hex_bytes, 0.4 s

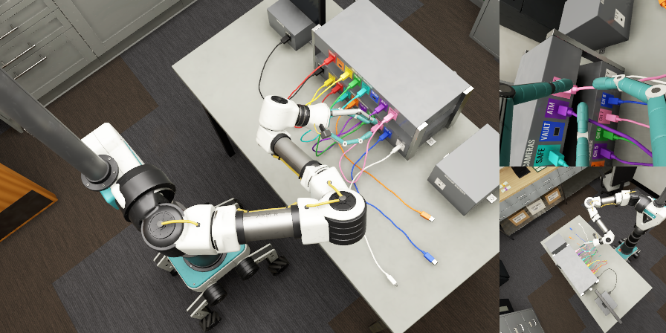R 154 1235 600, 88 47 3, -47 88 -2, 30, tips 0 -21 199, 19 11 200, -18 11 199. Base. Camera 1428, -14 92 37, 99 15 0

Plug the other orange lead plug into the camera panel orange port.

BF58C8B4C753B059D5D39800800800800800800800800800800800800
